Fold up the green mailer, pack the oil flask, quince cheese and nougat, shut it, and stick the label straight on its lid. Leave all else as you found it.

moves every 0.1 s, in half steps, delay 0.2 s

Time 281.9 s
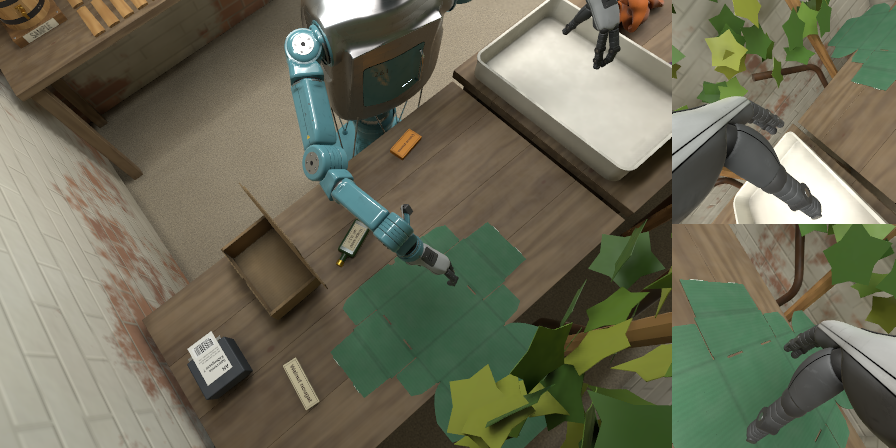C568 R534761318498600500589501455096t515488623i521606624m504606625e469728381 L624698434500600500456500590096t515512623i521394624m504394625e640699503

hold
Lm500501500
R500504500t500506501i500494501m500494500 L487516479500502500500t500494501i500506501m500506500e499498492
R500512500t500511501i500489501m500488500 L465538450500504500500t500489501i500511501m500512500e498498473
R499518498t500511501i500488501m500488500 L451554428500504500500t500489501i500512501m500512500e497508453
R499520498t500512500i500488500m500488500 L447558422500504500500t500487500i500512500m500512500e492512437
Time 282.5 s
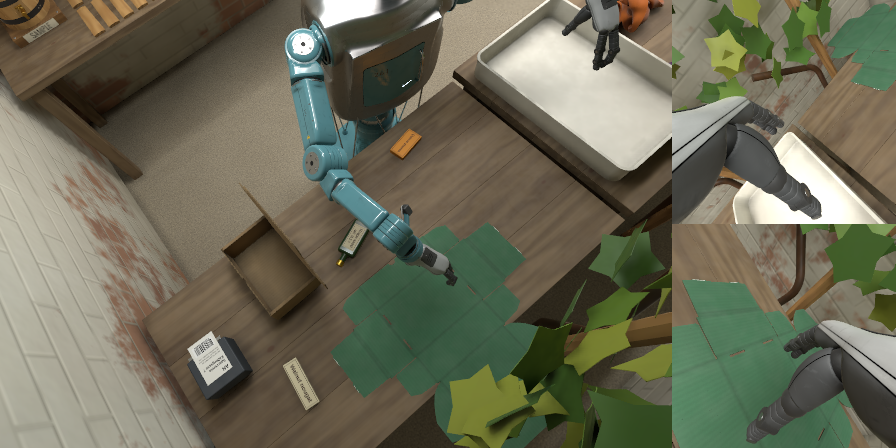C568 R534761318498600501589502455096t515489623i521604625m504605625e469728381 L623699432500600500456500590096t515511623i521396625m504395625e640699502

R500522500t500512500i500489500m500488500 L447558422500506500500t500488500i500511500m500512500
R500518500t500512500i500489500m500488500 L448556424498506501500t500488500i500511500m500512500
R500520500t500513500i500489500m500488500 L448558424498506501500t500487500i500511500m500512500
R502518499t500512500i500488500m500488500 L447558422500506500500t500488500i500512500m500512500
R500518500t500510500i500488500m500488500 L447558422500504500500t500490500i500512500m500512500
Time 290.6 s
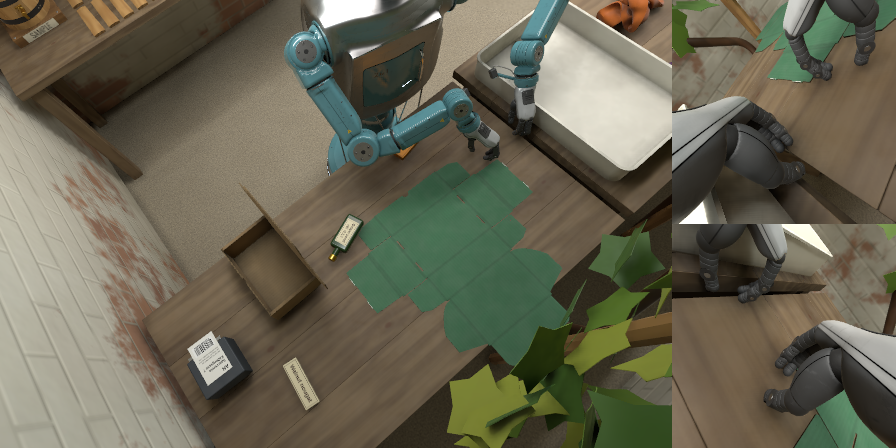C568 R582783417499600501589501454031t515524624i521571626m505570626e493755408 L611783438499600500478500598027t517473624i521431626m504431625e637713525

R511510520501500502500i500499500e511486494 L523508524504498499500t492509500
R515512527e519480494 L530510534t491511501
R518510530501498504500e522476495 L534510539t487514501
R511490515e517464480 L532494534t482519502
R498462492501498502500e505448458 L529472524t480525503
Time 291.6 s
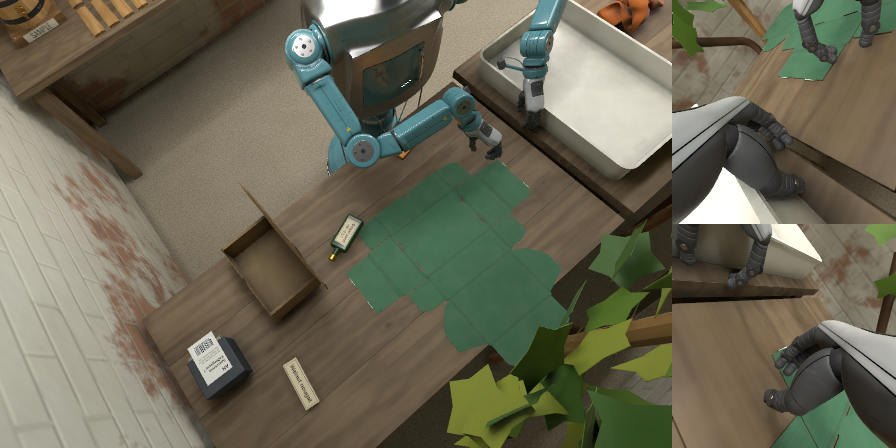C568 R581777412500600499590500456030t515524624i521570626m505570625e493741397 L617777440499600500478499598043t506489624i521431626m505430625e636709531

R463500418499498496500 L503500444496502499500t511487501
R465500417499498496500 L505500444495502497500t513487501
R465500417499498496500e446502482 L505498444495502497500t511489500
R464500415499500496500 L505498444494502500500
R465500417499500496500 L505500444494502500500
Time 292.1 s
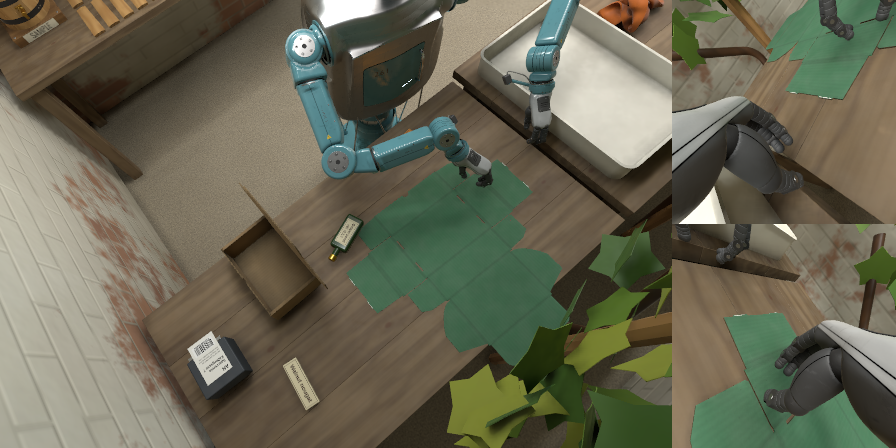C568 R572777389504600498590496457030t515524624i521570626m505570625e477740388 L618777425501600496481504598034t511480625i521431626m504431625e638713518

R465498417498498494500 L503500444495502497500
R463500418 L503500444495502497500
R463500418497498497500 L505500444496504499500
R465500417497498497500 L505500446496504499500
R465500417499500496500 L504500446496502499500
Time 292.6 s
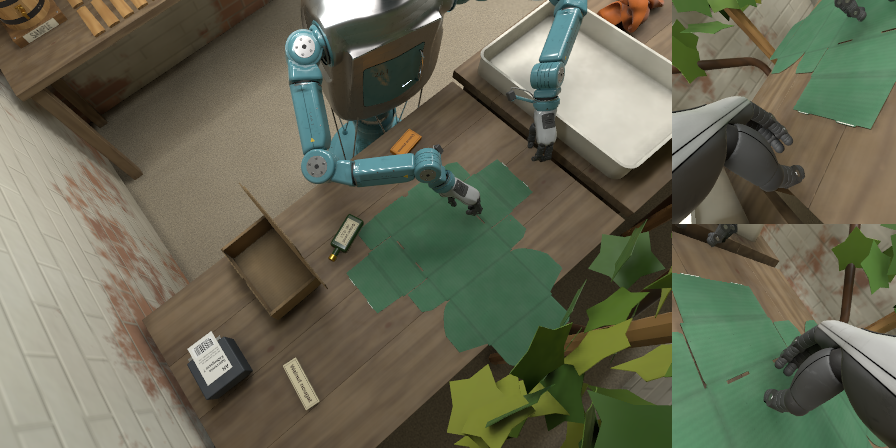C568 R562777366507600497591492458030t515524624i521570626m505570625e465739385 L619777409501600492483508598030t515476624i521431626m504431625e639717506

R465500417498500494500 L503500444494502500500e495502453
R465500417498498494500 L505500444493502498500e494502456
R465500417497498497500 L505498444495502497500
R463500418497498497500 L503498444496502499500
R463500418499498496500 L504500446494502500500
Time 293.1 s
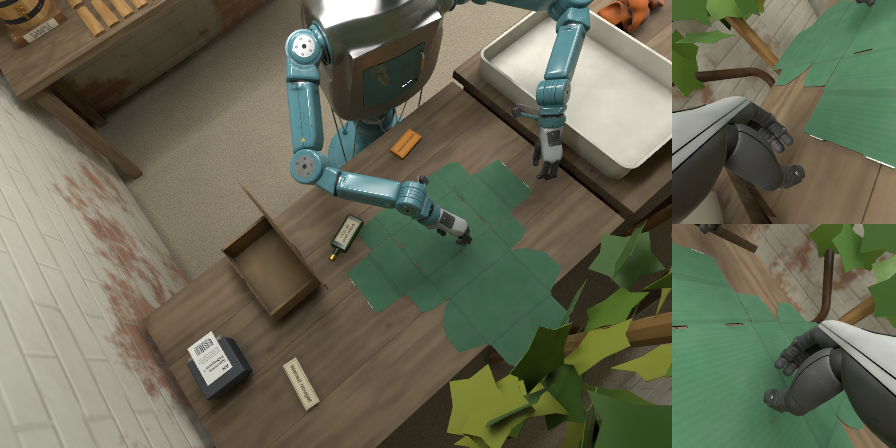C568 R552777344512599495591488460030t515524624i521570626m505570625e458736383 L620777394502599488485513598030t515476624i521431626m504431625e638719494

R465500417499498496500 L504504448496502499500
R465500419497498497500 L505508450496502499500
R472510433497500497500 L503512463496502499500
R481522456497500497500 L501518483
R491522480 L501514497
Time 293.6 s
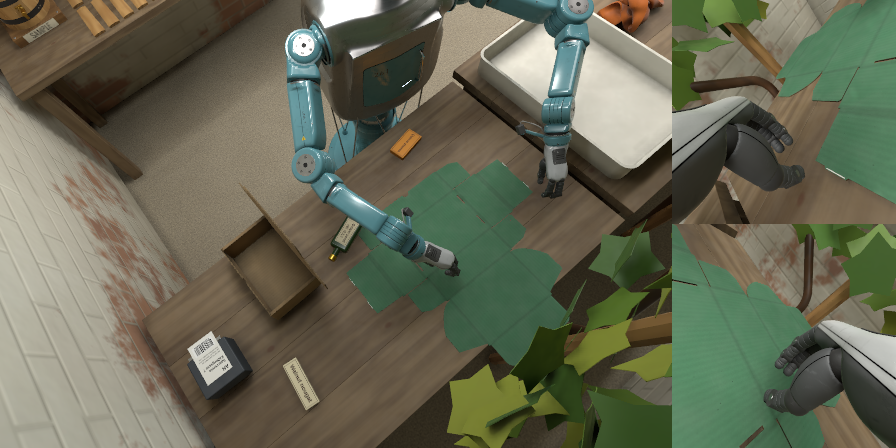C568 R543777322515599494591484462030t515524624i521570626m505570625e461732382 L621778380502599484487516598030t515476624i521431626m504431625e634721482

R496512493
L501502502
hold
hold
L500500500 B504495504
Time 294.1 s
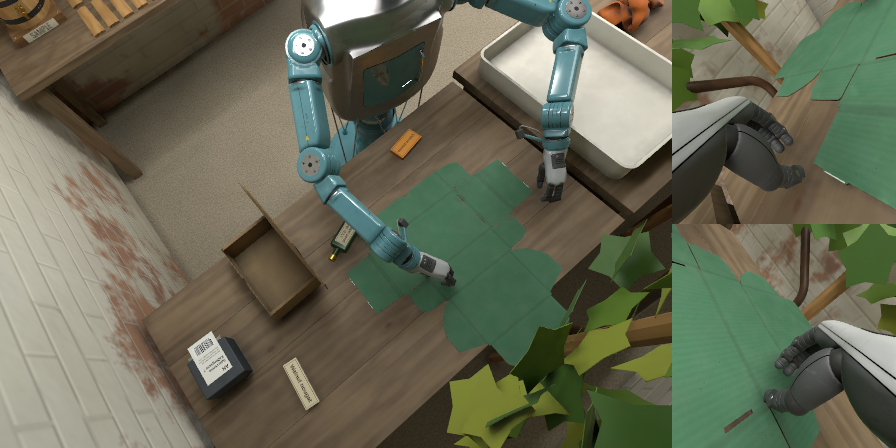C568 R541780318516598493591483462030t515524624i521570626m505570625e464733382 L621780379502599483488517598030t515476624i521431626m504431625e634723481

B511486512
B516479518
B515479517
B508488510
hold
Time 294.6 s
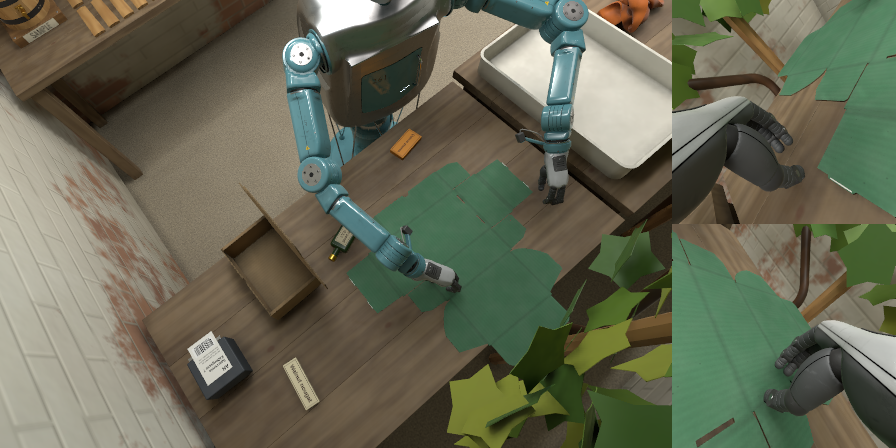C568 R544780312516599494592483465030t515524624i521570626m505570625e465733375 L622780376503599483484517597030t515476624i521431626m504431625e631723479

hold
hold
hold
hold
hold
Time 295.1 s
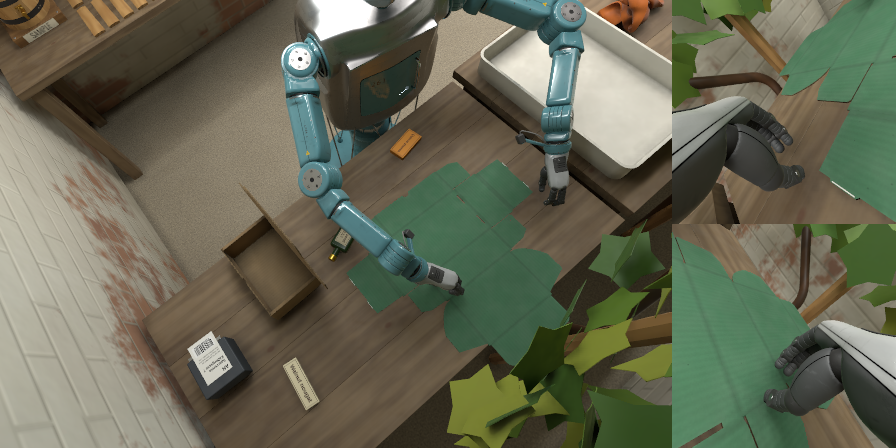C568 R545780311516598494593483466030t515524624i521570626m505570625e465733371 L623780376503599483483517597030t515476624i521431626m504431625e630723478

R466500480500502500500 L470500474500502500500
R431500462500506500500 L442500445500506500500
R415500452500506500500 L428500433500506500500
R423498456500506500500 L433498438499506498500
R441498467 L449500453
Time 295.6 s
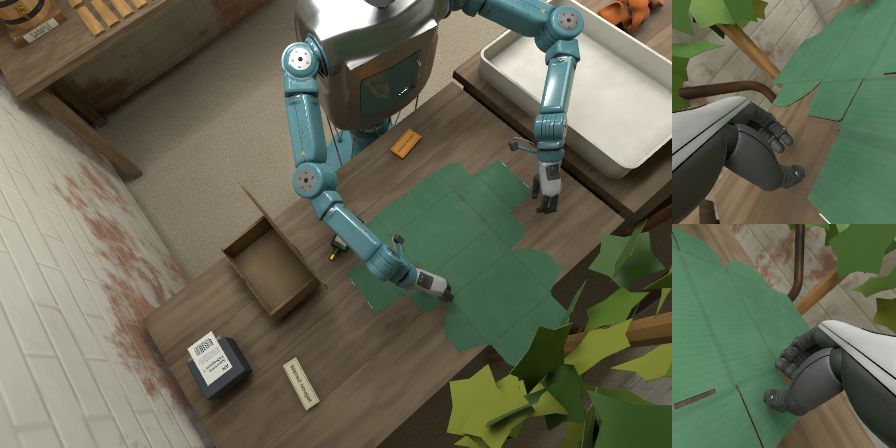C568 R536780306516599493592483464030t515524624i521570626m505570625e462733371 L615780369502599483485517597030t515476624i521431626m504431625e627724473

R459500478500504500500 L467500469500504500500
R482500489 L484500484
hold
R500500500
hold
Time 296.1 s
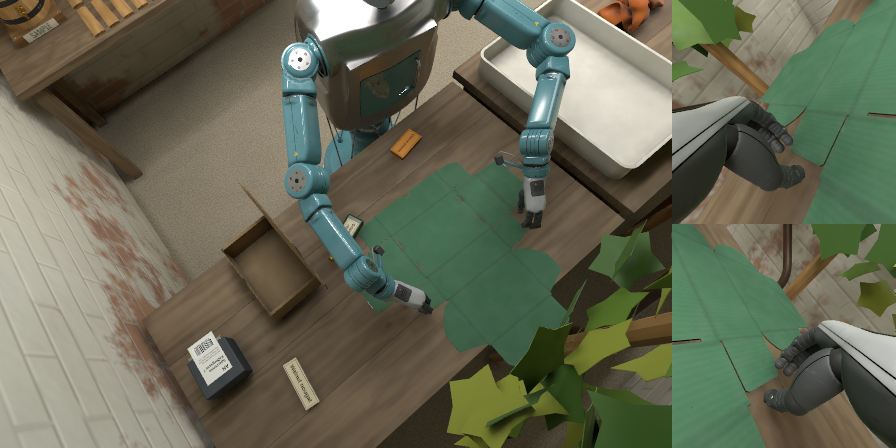C568 R524780299516598493590482461030t515524624i521570626m505570625e457732370 L605780360502599483488517598030t515476624i521431626m504431625e621726461

hold
R500504500 L498504501
R500506500 L498508501e500498500
R500508500 L498508501e500498500
R502508499 L500506500
R502506499 L500506500
R500506500 L500506500
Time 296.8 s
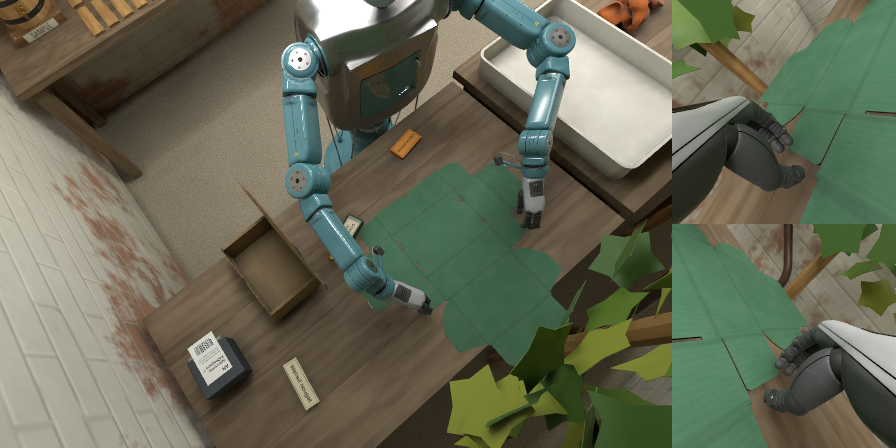C568 R524781299516598493590483461030t515524624i521570626m505570625e457732370 L605781360502599483489517598030t515476624i521431626m504431625e621726461

L500504500
R500506500 L500504500
L500504500
R500506500 L500506500
R500500500t501500501 L500500500
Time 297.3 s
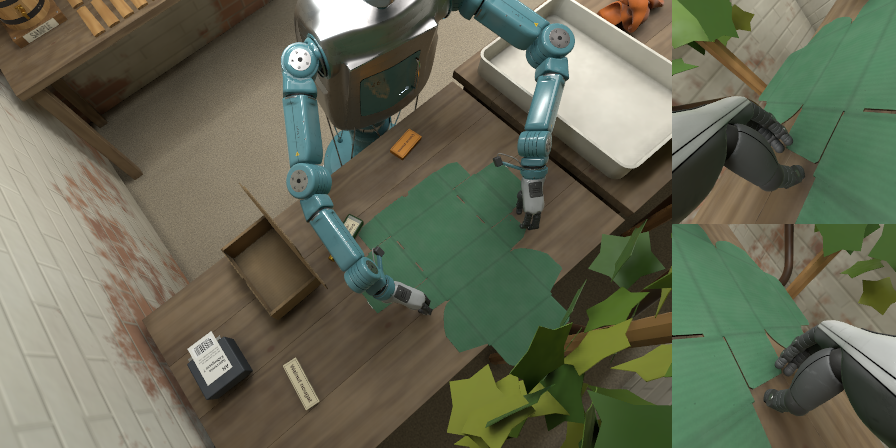C568 R524782299516598493590483461030t515524624i521570626m505570625e458732371 L605782360502599483489517598030t515476624i521431626m504431625e621727461

hold
hold
hold
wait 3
Re508508504
Re515518506
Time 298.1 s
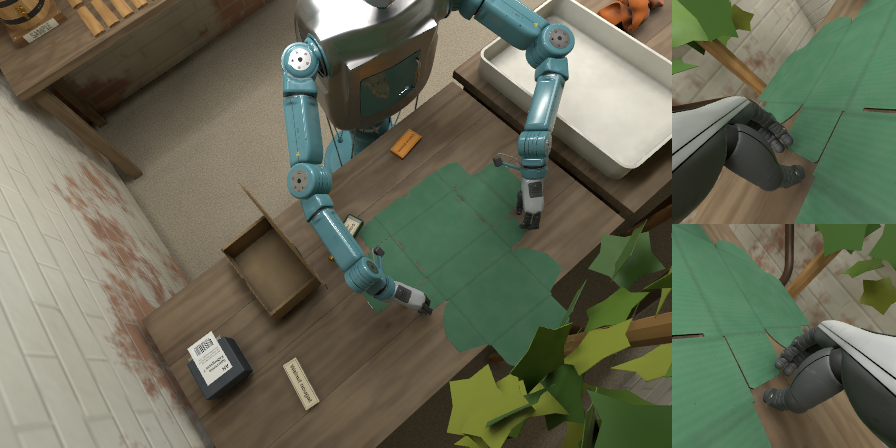C568 R524782299516598493590483461030t515525625i521570626m505570625e458732371 L605782360502599483489517598029t515476624i521431626m504431625e621727461

Re515518508
Re517516507
R500502500500498500500e520516508
Re520516508
Re520514508
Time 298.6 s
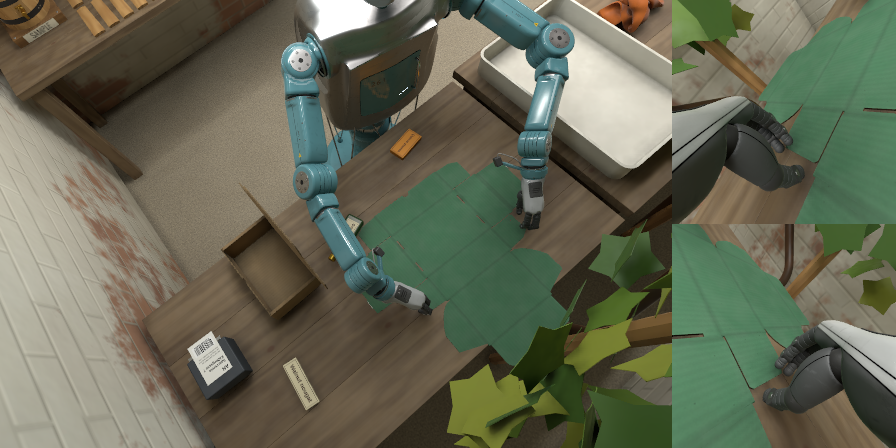C568 R524782299516598493591483461030t515525625i521570626m505570625e461736372 L605782360502599483488517598029t515476624i521431626m504431625e621727461

Re520512510
Rt500499500e522510510
R502500499e524510509
Rt500498500e520508508
R500502500t500498500
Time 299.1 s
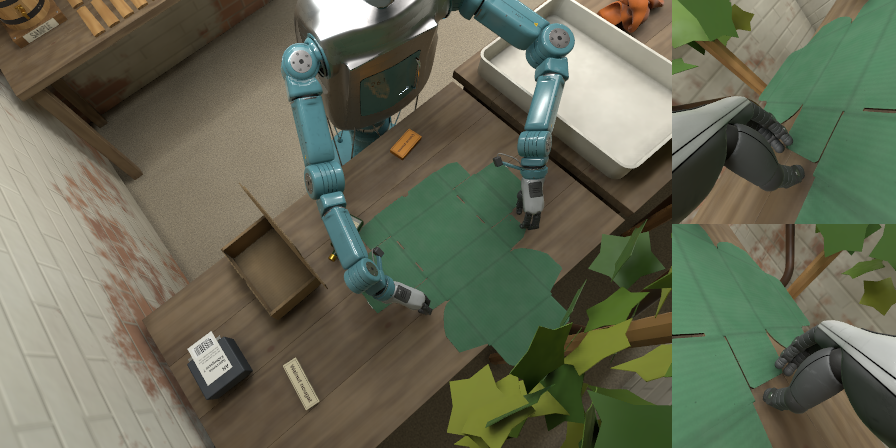C568 R524782299516598493591483462030t515525625i521570626m505570625e467739375 L605782360502599483488517598029t515476624i521431626m504431625e621727461

Rt500499499
hold
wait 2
R506500504 L496500495498498501500
R511500507t500499501 L491500490
R516500510 L486502488
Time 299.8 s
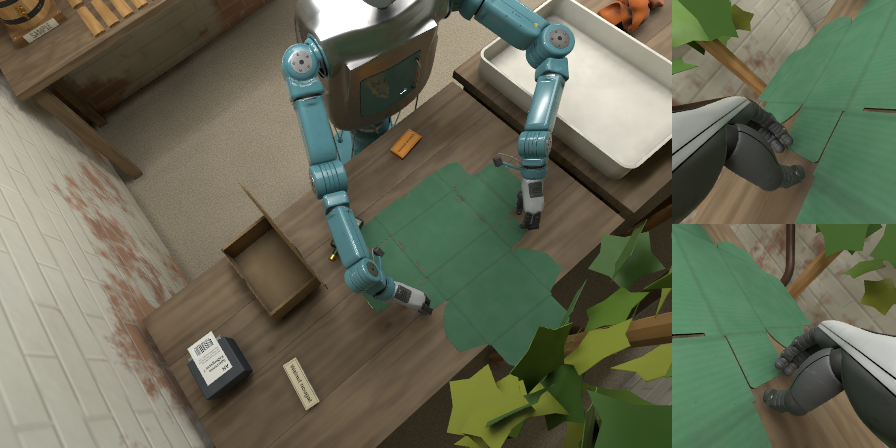C568 R524783299516599493591483462031t515524624i521570626m505570625e469740375 L605782360502599483488517598029t515476624i521431626m504431625e621727461

R516500512 L486500488
R514502510 L487500492
R511502507 L489500493
R508498506t501501500 L494498496
R505494503 L497492497
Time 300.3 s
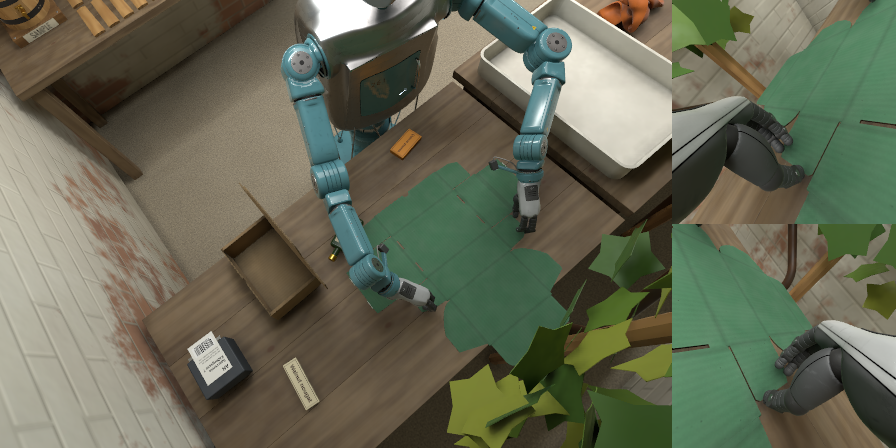C568 R527782302516598493591483462032t514523624i521570626m505570625e470742377 L602782357502598482488518598030t514476624i521431626m504431625e619728458

R503486501t504503500 L497486497t504498500
R503478503t505504500 L495478497
R506472504t505505500 L492472496t505496500
R511468507502500499500t506505500 L489466493t506496500
R516462512t507506500 L481460487t506495500
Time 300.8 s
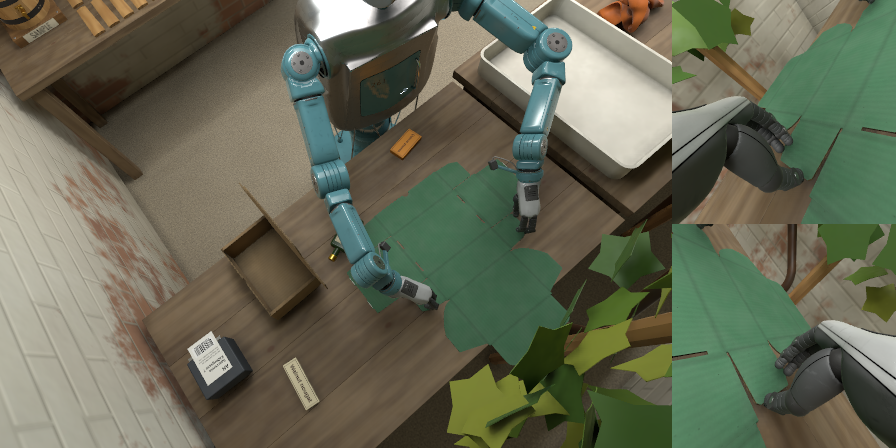C568 R528780302516599493591483462034t512521625i521570626m505570625e470743377 L601780356502598482488518598032t512478624i521431626m504431625e619727458

R522460516t507507499 L475458483t507494500
R530466522t508507499 L470464478t508493500
R536474526t509508499 L465474476t509492500
R538486527t510508499 L462486473t510491499e477488469
R541500529501498497500t511509499 L458496469t512491499
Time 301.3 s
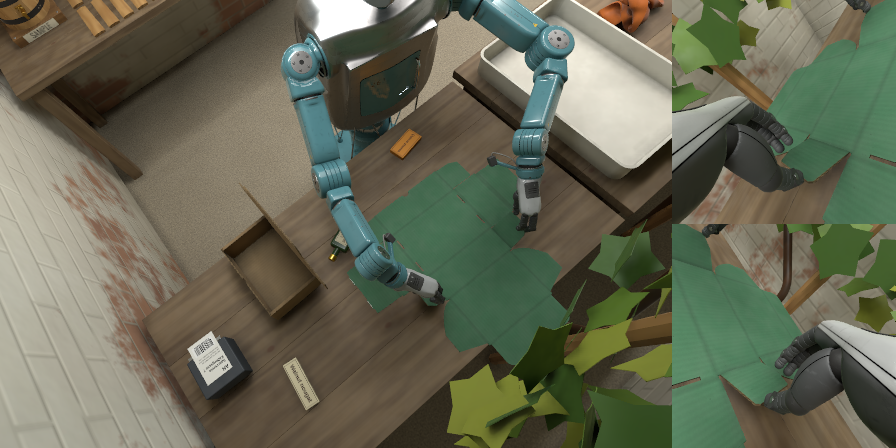C568 R532770305515599493591483462033t511521625i521570626m505570625e471742377 L597770354503598482488518598033t511479625i521431626m504431625e618723454

R543514530t512509499e505514509 L456510468499502503500t514490499
R545528529504498499500t512509499e498516507 L458524467t515490498
R545540528t511508499e498518507 L461540464500502500500t514492499
R542548524502498499500t503501500 L465546465t505500500
R539534523t496497501i500499500 L469536470499502498500t500505502
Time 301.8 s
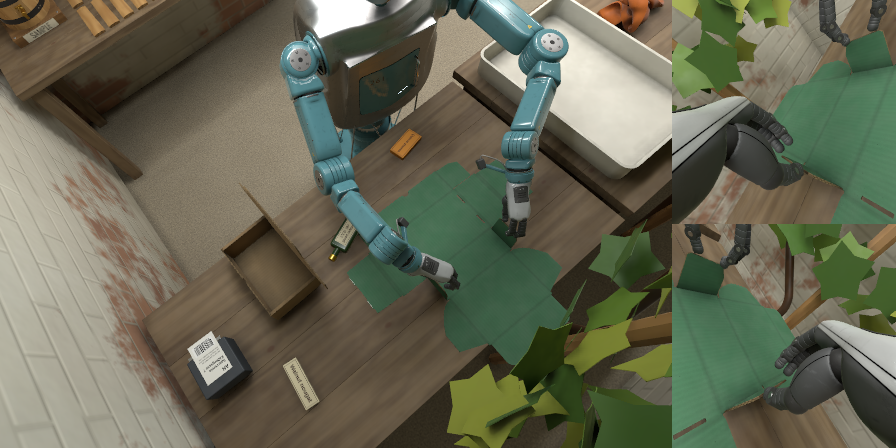C568 R541764313516598493591483463025t521530623i521570626m505570625e473742378 L587764347502598482489518598023t520469623i521431626m504431625e611720447

R531524526499498498500t494494501m500501501 L469524476t498505501
R531530524t493494501 L470532478498502501500t497506501
R525536519t494494501 L472536480t495506501
R520534515 L480534485t494505501
R514532510t498497500 L486532490t493504501
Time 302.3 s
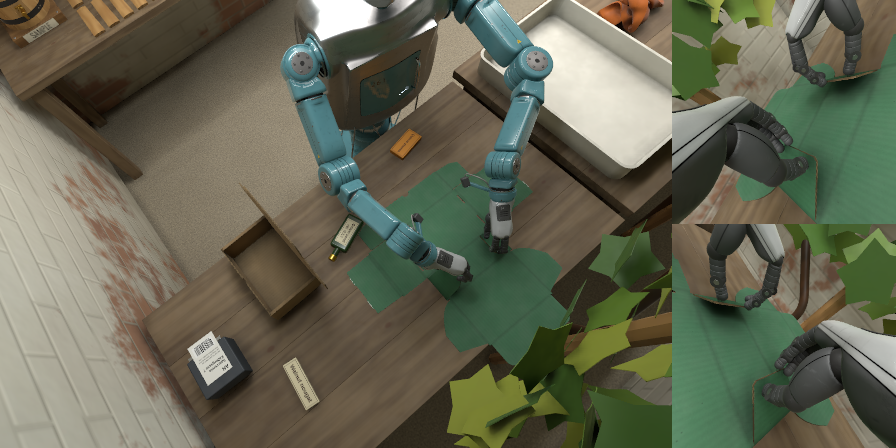C568 R551774319516599494592483465027t519527624i521569626m504569625e476747382 L578774340502598483491518598025t523471624i521431625m504431625e602724440

R508522504t499498500 L494524496t494503501
R501504502 L500506500t495502500
R490468501e482496489 L504470511t496502500
R475432500e460484475 L507432523e540464514
R454418502e448486475 L508416544500498500500e555458528
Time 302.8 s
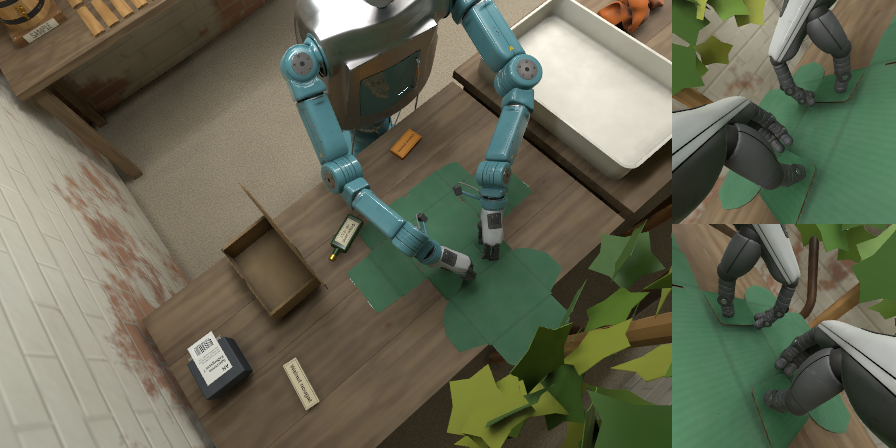C568 R554780322516599494592483465031t514524624i521569626m504570625e478749384 L575779337501598482491518598029t516476625i521431625m504431625e597727438

R435430508500504500500t501500500e437494481 L510428564500496500500t501500500e561468539
R420454511t501501500 L511454580500496500500t502499500e563482551
R411474516502504499500 L510474589500496500500t502498500
R408498520 L506498595
R409518523 L502518596
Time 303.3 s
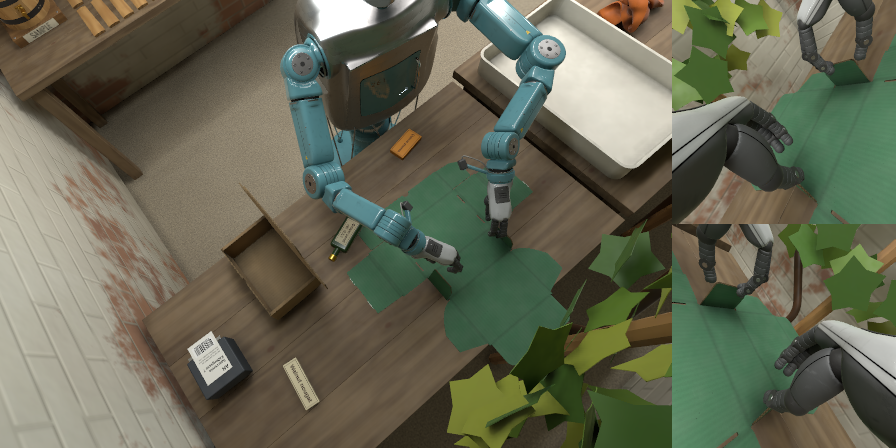C568 R540763323516599493591483463031t515523624i521569626m504570625e463747379 L577763351502598481489519598031t514477625i521431625m504431625e611720446

R409530525 L499530595
R409532525 L499534595
R410534527 L499534595e531514563
R414536528 L496538592e526512561
R425544527 L492546580
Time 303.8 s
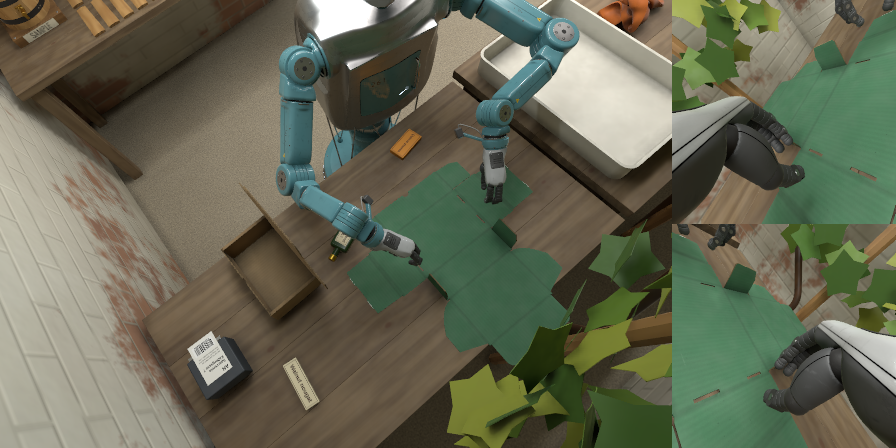C568 R516767330516598493591482462030t515524624i521569626m504570625e441755386 L578766376502598481488519597030t515476625i521431625m504431625e623724464

R439552526 L489552564
R463548521 L490546541
R483534514 L492534521
R496518506 L496520508
hold
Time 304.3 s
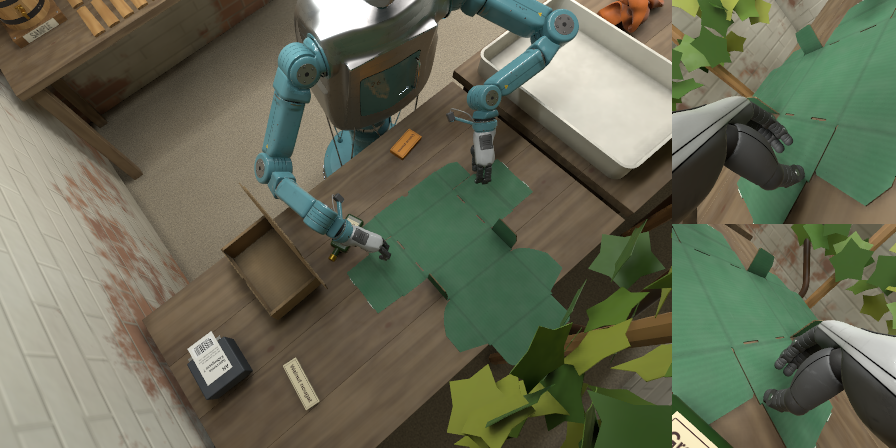C568 R498778337516598494591482462030t515524624i521569626m504570625e425760398 L576778395502598482488519597030t515476625i521431625m504431625e627730476

hold
hold
R501508502 L500508500
R503516503 L498516501
R508514506 L493512498
R513504508 L489504491
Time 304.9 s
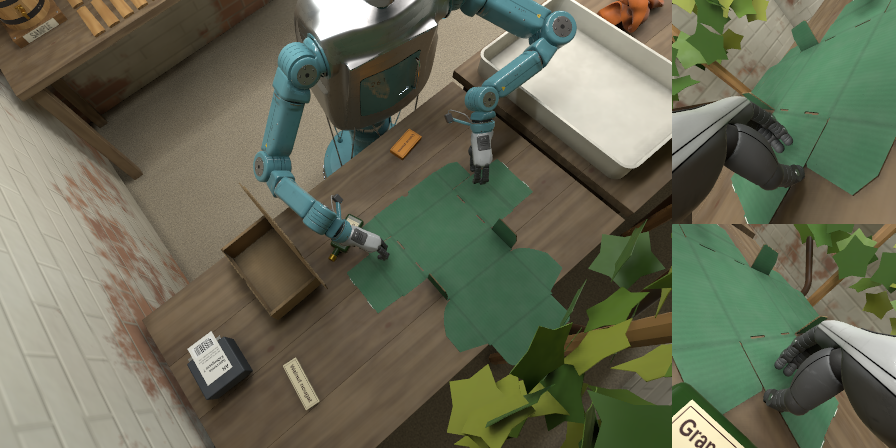C568 R498781338516598494591483462030t515524624i521569626m504570625e424761399 L575781396502598482488518598030t515476625i521431625m504431625e627732477

R514502510 L488502489
R511502507 L491500492t501500500
R506498506t502501500 L494498496
R505494503 L497492497
R503486503t505502500 L497486497t504499500
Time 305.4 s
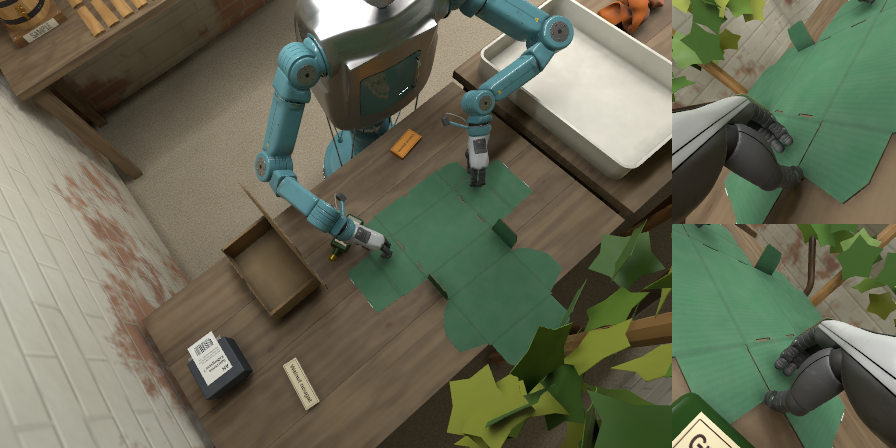C568 R500782339516599494591483462031t512523624i521569626m504570625e425762400 L573782395502598482488518598030t512476624i521431625m504431625e625733475

R503480503t506503500 L495478497t505498500
R508472506t506504500 L492472496t506497499
R511466507t507504500 L489466493t507496499e500480481
R516462512t508506500 L484460488t507495499
R522462516 L476458485t508493499
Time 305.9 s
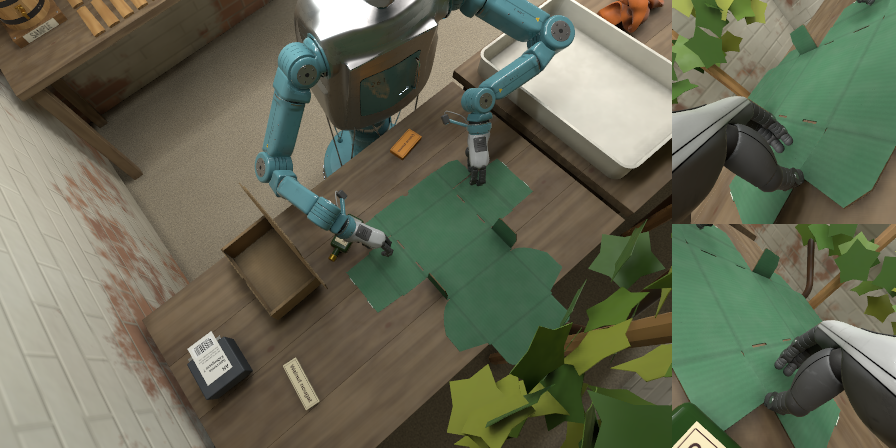C568 R501778340516599493591483462033t512521624i521569626m504570625e425761399 L573778394503598482488518598033t512479625i521431625m504431625e625732474

R528466522t509507500 L470464478t509492499
R534474527t510509499 L465474476
R536486528 L464486472t511491500
R539498529501498497500t513510499 L461496471t513490500
R544510532t514511499 L460508469499500503500t516488499
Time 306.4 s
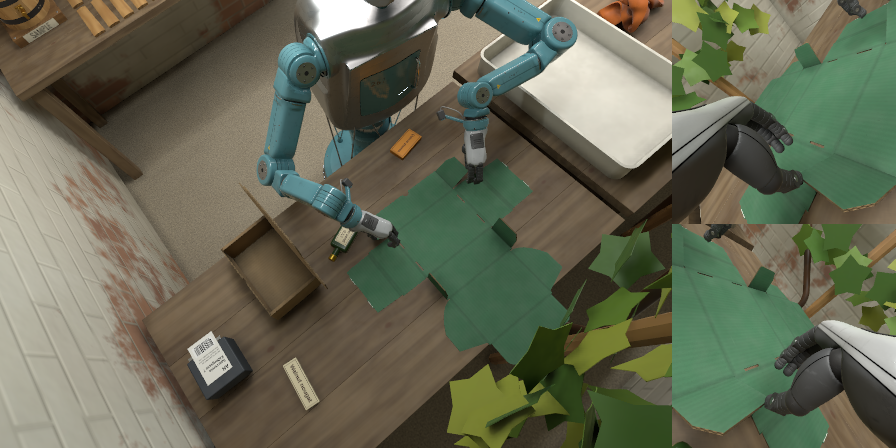C568 R506768344515599493591483462034t510520625i521569626m504570625e428759395 L567768390503598482488518598034t509480624i521431625m504431625e623727466

R547524533504498499500t516512498 L458522467499502503500t518487499e471512461
R548538533506498498500t517512498 L459536465t519488499
R547550529506498498500t514508499 L465546463500500500500t511495500
R539544523501498497500t502496502 L471540468t502505502
R535524529t500496502 L465524476496502501500t500505502
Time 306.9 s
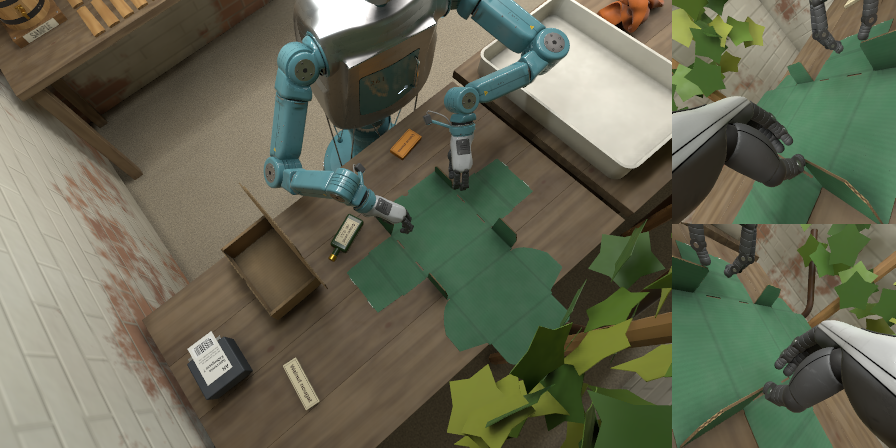C568 R515766352515599494592484464019t526536621i521569626m504570625e434760393 L556766383502598483490517598017t527464621i521431625m504431625e616727454

R530528526499498496500t499495501e518520524 L469528481t498506502
R527536519499498498500t494495501e514520525 L474534479498502501500t496506502
R519536513t492494501 L480536485t494506501
R512530511t493495501 L487532492t493505500
R506522506t493495501 L492522496t492504500
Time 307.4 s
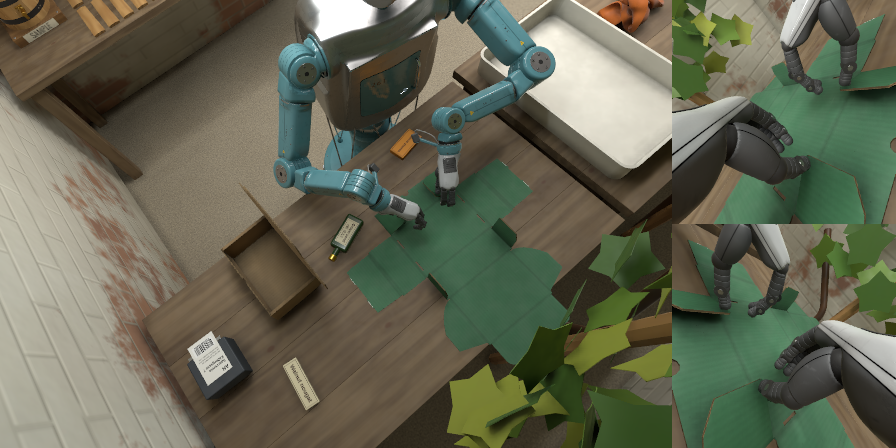C568 R524776358516599494592483465026t525529624i521569626m504570625e439766398 L549776376501598482491518598026t525472625i521431625m504431625e608733449

R503504501500498500500t495496500 L499508496t491503500
R494468500501490502500t495497500 L503488495t492502500
R487430498499480503500t496497500 L507468489502500499500t493502500e505474490
R482420497497472503500 L506456479502502499500t496501499
R480436496497466503500t500501500 L503460472504504499500
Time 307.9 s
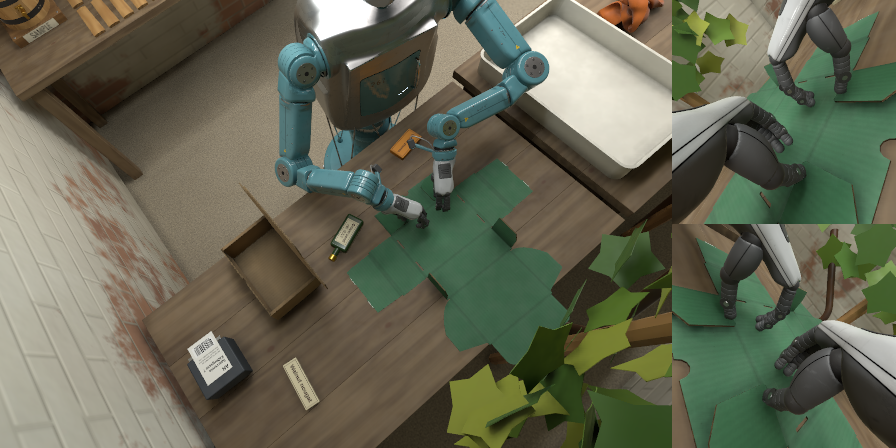C568 R526777359516599495593483468031t515524624i521569626m504570625e439766399 L547779375501598482491518598030t515476625i521431625m504431625e606735448

R479452494497462505500t502501500 L500474460508506499500t500500499
R479460494496462506500t502502500 L497484451511508501500t503499500
R478468497496464506500 L496494449513508502500t504499501
R474476498496464508500 L496498449513508500500
R471484501496464508500 L495504447513508500500
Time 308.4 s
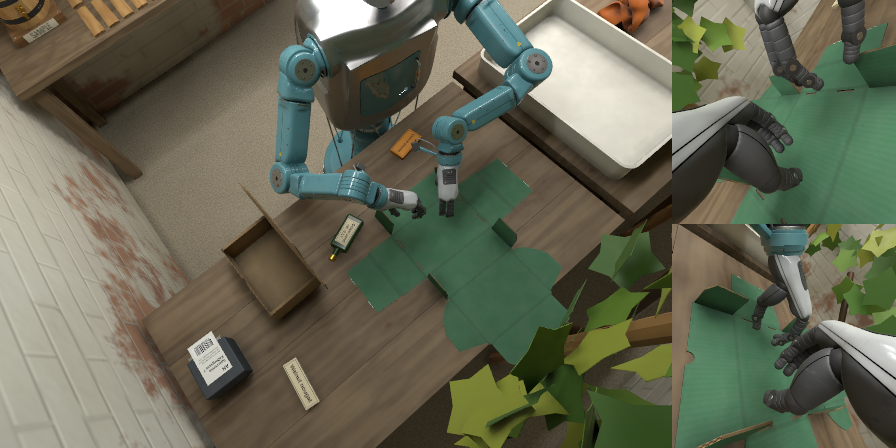C568 R520761359514599496599486499031t514523624i521569626m504570625e439756387 L547771366501599488495512599031t512477624i521431625m504431625e603728442

R467490502496464506500 L493508447511508501500
R466498505496464506500 L495516453511508501500
R464502505496464508500 L495526459508506499500
R462510506496462508500 L497534472506504500500
R462518506496464506500e480486498 L498538486
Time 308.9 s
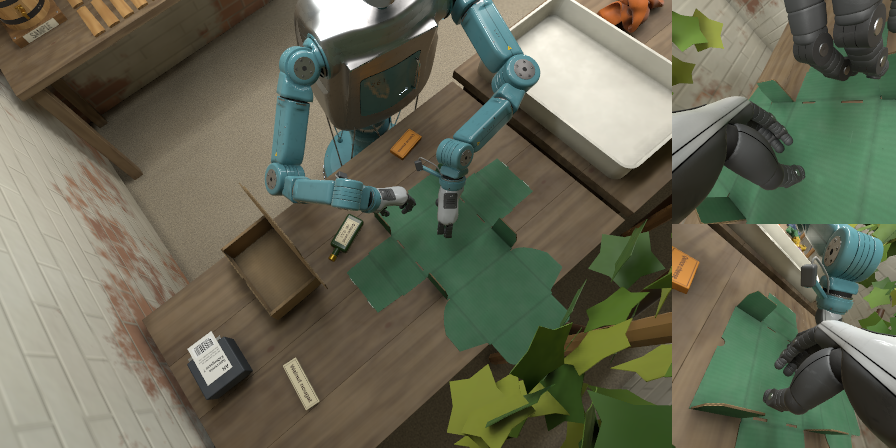C568 R512757359509599495594493532030t515524624i521569626m504570625e437750382 L546772353500600500503500600030t515476625i521431625m504431625e593724434

R468540504496470506500e472490503 L501534496
R475558502497476505500e477500507 L500526500
R487556500499486504500 L500520500
R497542499 L502514499
R500522500500500500500
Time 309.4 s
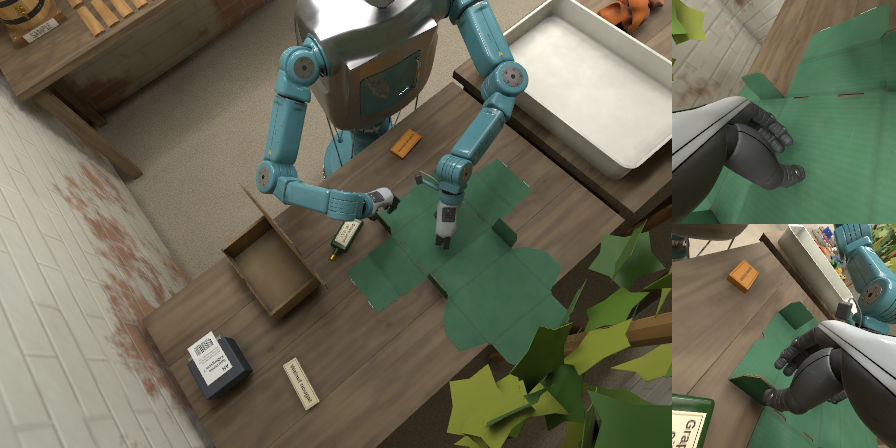C568 R503765360505600493581499559030t515524624i521569626m504570625e431747383 L545780349500600503505497600030t515476625i521431625m504431625e587727433

R500508500 L500502500
hold
hold
hold
Re518518509
Re537536515
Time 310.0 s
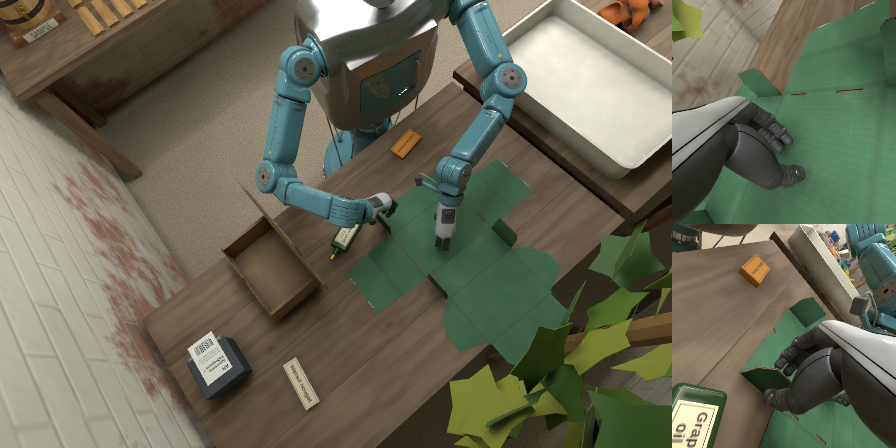C568 R503771360505600493580500560030t515524624i521569626m504570625e431749384 L545782349500600503504497600030t515476625i521431625m504431625e587728433

Re547542521
Re550538519
Re552534519
Re538524515
hold
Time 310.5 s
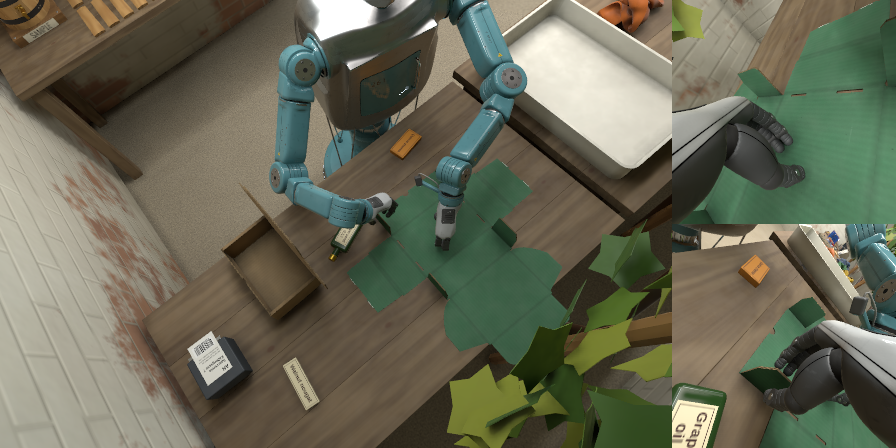C568 R503771360505600494580500560030t515524624i521569626m504570625e439757388 L545782349500600503504497600030t515476625i521431625m504431625e587728433

hold
hold
R501500502t500505500i500495500m500496500 L499508503500502500500
R499500504i500494500m500495500e487496498 L497514505
R499500504t500505500i500494500m500495500e482492495 L499516504
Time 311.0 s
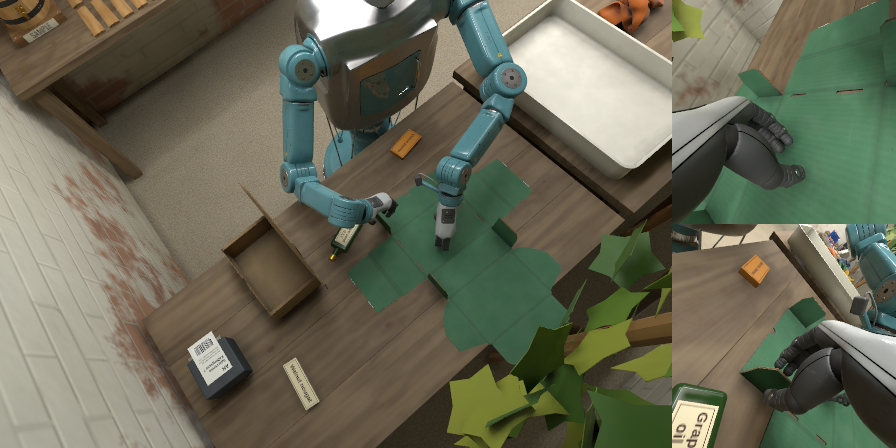C568 R503771360505600493580500560030t515524624i521569626m504570625e444760390 L545782349500600503504497600030t515476625i521431625m504431625e587728433

R501500502t500505500i500494500m500495500e484492495 L499522504
Rt500504500i500494500m500495500e488494495 L499526504i501500500
R502500499t500504500i500494500m500495500 L499528504
R502502499t500505500i500494500m500495500e488492495
R504502499t500505500i500494500m500495500e485490492 Lt500499500
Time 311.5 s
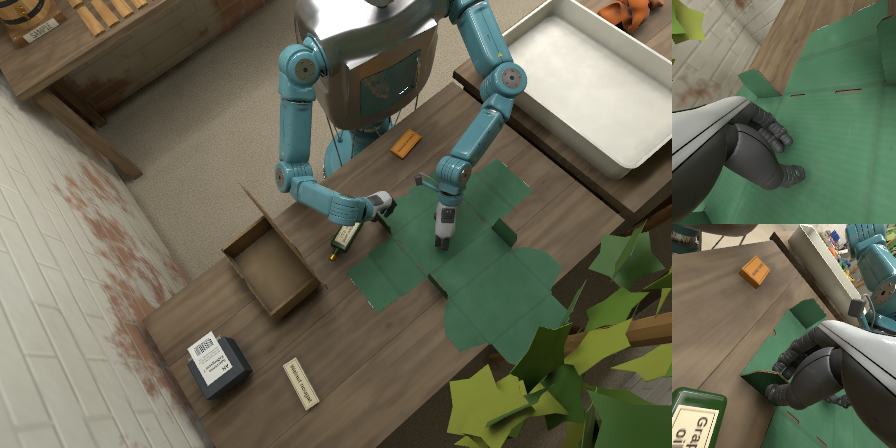C568 R503771361505600493580500560015t515531624i521560626m504563625e441758389 L545783349500600501505499600030t515476625i520431625m504431625e587729433

Rt500505500i500493500m500495500e485490494 Lm501499501
R502500499t500505500m500495500 Li501499501
R503498497t500503500m500495500e491490492 Lt501498499
R506496492t500507498i499494498m500498499e492486488
R508490487t502521491i498484493m500495496e497482484 Lm500498501
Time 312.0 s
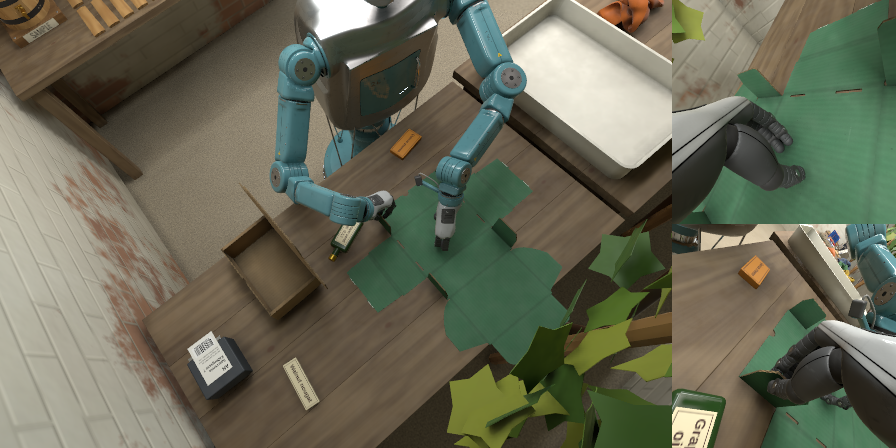C568 R503771361505600493580500560002t515537625i522553626m504555626e438756388 L545783349500600501505499600030t515477625i521431625m504431625e587729433

R513486483t504533483i497476488m500491494e505480482 Li501498501
R517486475t505536480i496474486m500490494e507474477 Lt500499500
R520484470t504536480i495473485m501490495e508468472
R526486462m501490495e514466472 Li501497501m500497501e495502497
R530490457e527470474
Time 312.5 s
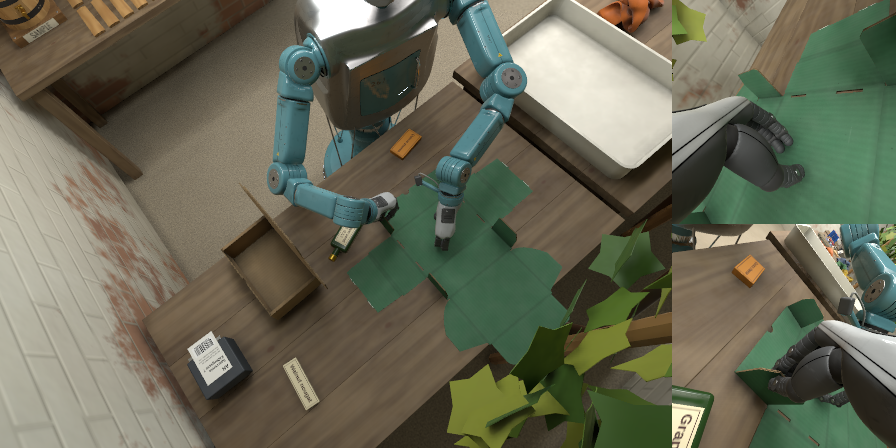C568 R506768358505600494580500560000t516540624i522551626m504552624e438751383 L545783349500600500505500600028t515475624i521432625m505432625e587729433

R533496453 Lm499496501
R533504452 Lt500501501i501497502
R533514452
R531522454 Lt499501501
R529528459 Li501496501m500498501
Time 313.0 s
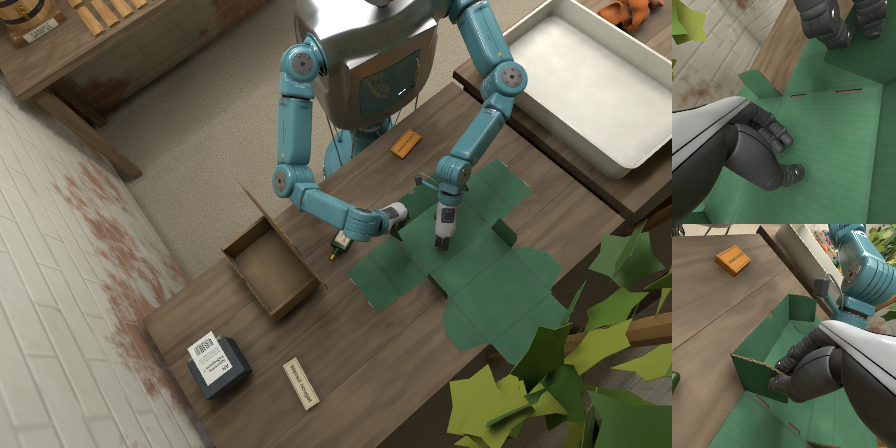C568 R513765349505600494580500560000t517540624i521551626m504552624e445744377 L545783349500600500505500600028t516474624i521432625m504431625e587728433

R526534462 Lt499502500
R523538467 Li501495501m500499501
R519538473t502535481 Lm500500501
R510526484
R504516492 Li501494501
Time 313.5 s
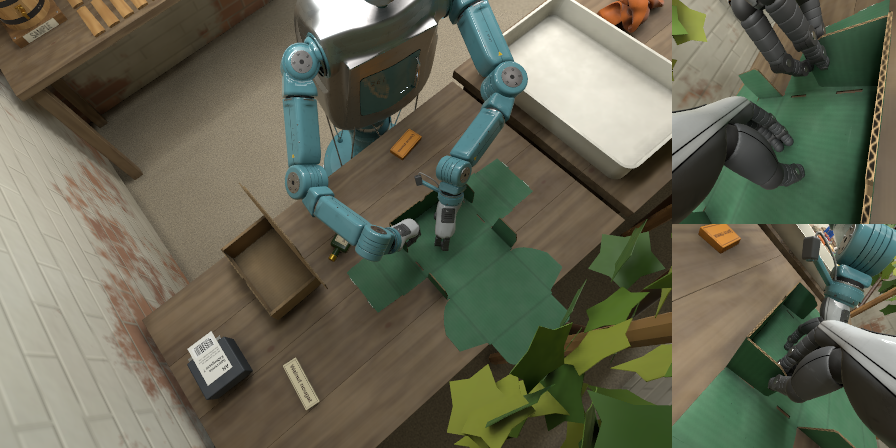C568 R520771340505600494580499560000t516540624i521551626m504552624e455741374 L545783349500600500505500600029t515475624i521432626m504429625e587728433

Lt499502501
Lt499502500m501501500
Rt501527487i497479490m501493496
R503512495t500510497i499492497m500497499
R503510495t500499500i500501500m500501500 Lt500503500m500501500
R503508495t500499500i499501500m500501500
